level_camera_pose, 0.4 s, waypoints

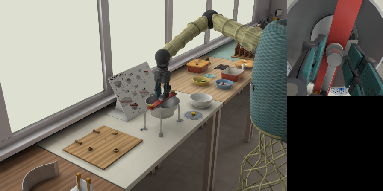R 96 712 1640, 0 100 0, -80 0 59, 40. Base. Camera 916, -1 40 92, 100 2 0
R524678660500600500420500559040 B500500500

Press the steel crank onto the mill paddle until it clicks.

R524663660500600500419500559082 B501500500
